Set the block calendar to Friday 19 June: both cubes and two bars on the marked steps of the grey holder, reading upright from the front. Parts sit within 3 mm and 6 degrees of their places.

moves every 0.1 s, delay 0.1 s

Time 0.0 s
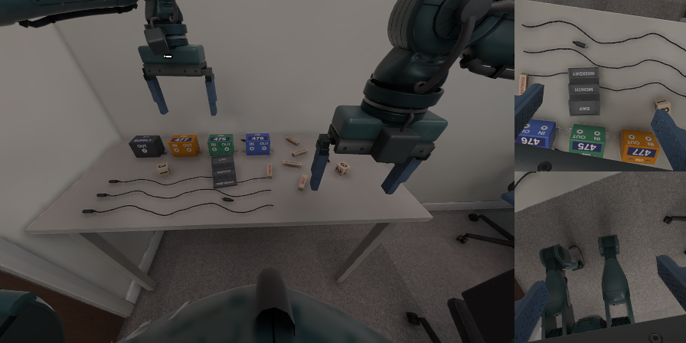C541 R539553301500600500600500494110e611512280 L460542351500600500400500506110e411499295

hold
B505502500
B516508500
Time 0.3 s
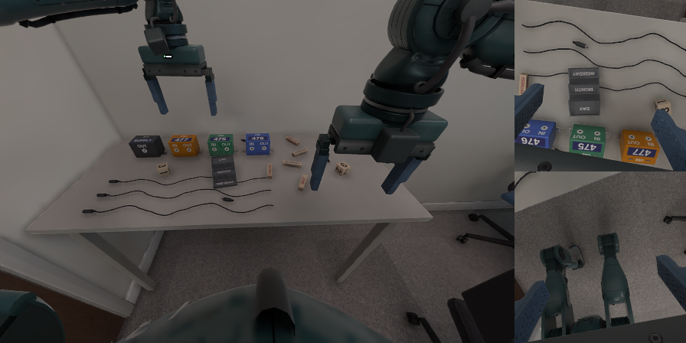C541 R539553301500600500600500494110e611512280 L460542351500600500400500506110e411499295

B530516500
B541521500
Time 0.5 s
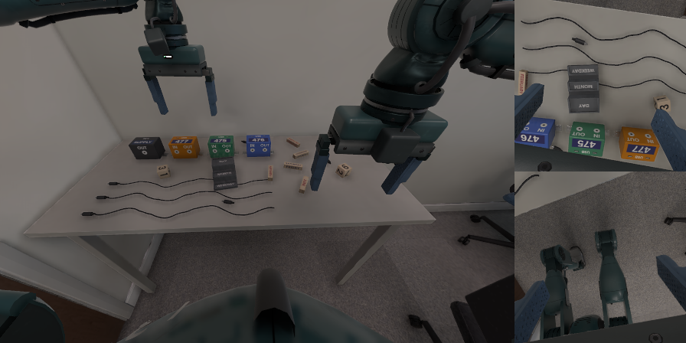C541 R539553301500600501600501494110e612512279 L460541351500600500400500506110e411499295

B542522500
B535518500
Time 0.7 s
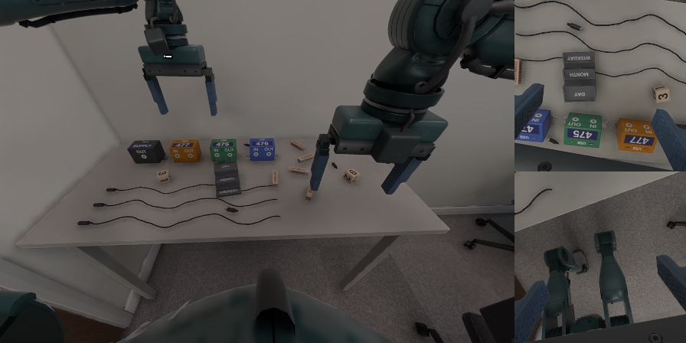C541 R539553301500600501600500494110e613512278 L460542351500600500400500506110e412499293

B521511500
hold
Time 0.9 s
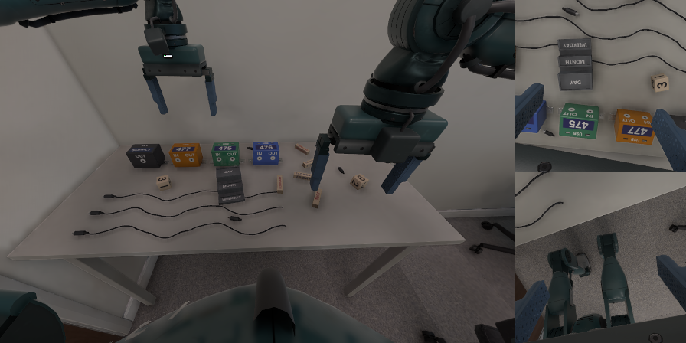C541 R539553301500600500600500494110e612512278 L460542351500600499400501506110e412499294

hold
hold
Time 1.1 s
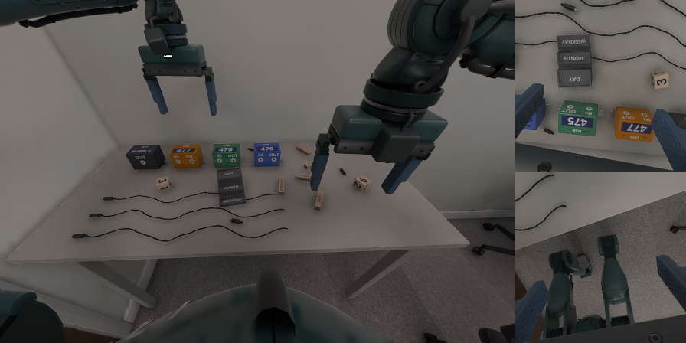C541 R539553301500600500600500494110e611512280 L460542351500600499400500506110e411499295

hold
hold
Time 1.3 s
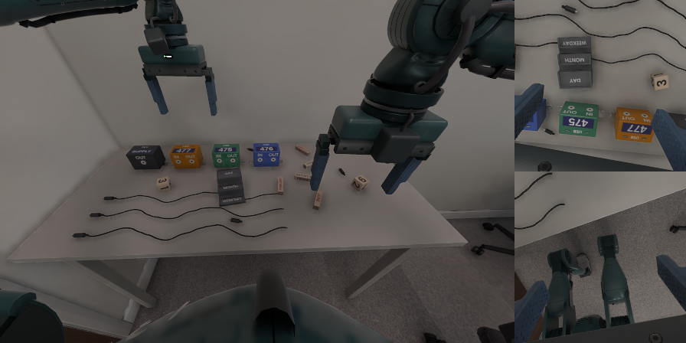C541 R539553301500600500600500494110e611512280 L460542351500600500400500506110e411499296

hold
hold
R508503506500502500500 L493506504500497501500
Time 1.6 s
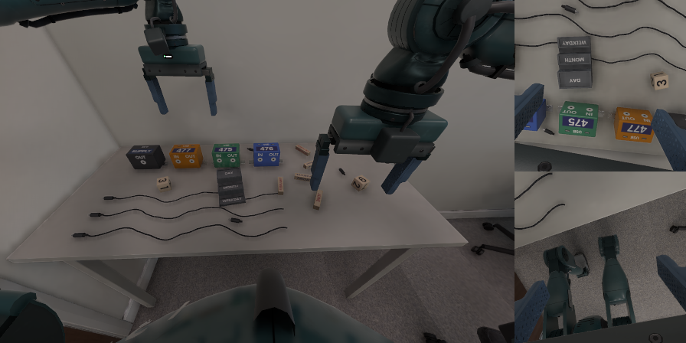C541 R539553301500600500600500494110e611512280 L460542351500600500400500506110e411499295

R518506512501505501500 L486512508499492502460
R530511520504514502500 L481520511498483505460
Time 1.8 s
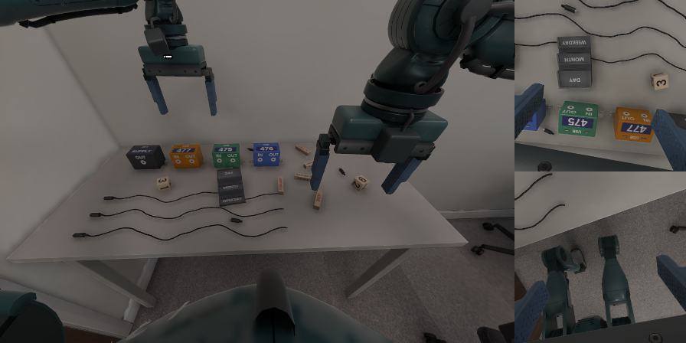C541 R540553302500600501600500493110e612512280 L459543352500600500400500504110e411499296

R539515525506523504460 L479524512498474508460
R541517526507531506460 L479526512499469510464
